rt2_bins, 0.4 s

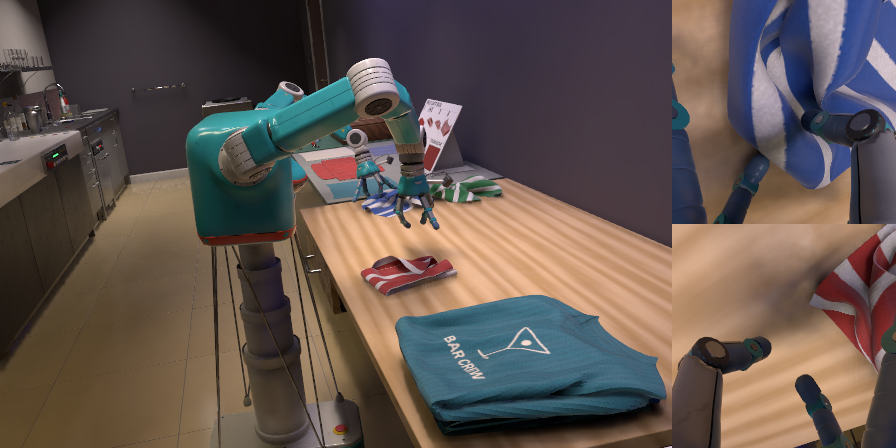R 430 -146 895, -1 1 -100, -93 -37 1, 30, tips 0 -22 123, 95 0 110, 0 21 123, -95 0 110. L 396 427 825, 19 -32 -93, 49 -79 38, 37, tips 0 26 123, 94 0 111, 0 -25 123, -93 0 111. Base. Camera 176 -1625 1357, 3 96 -29, 99 -7 -11

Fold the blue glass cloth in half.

0 128 128 128 128 128 128 195 128 128 128 128 128 128 128 128 128 128 128 128 128 128 128 128 128 128 240 128 122 126 127 128 128 128 137 125 128 128 128 128 128 128
